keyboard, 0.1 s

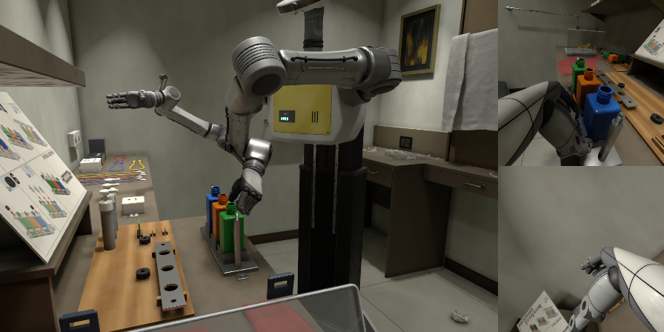R -445 -15 1214, -1 3 -100, -100 9 1, 104, tips 9 -10 133, 25 112 135, 7 113 135, -11 113 131. L -60 304 840, -57 79 -24, -36 2 93, 29, tips 13 -19 134, 16 -80 136, 7 -48 68, -11 -46 60. Base. Camera 361, 0 20 98, 100 1 0

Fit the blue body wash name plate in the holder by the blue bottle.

L> f2 x14
